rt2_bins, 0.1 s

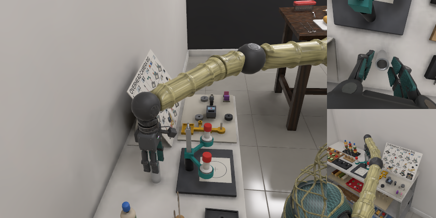R 888 315 868, 0 -1 -100, 15 99 -1, 48. Camera 706 971 1529, 16 -82 -55, -99 -14 -8

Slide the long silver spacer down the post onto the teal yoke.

0 128 128 126 128 128 128 146
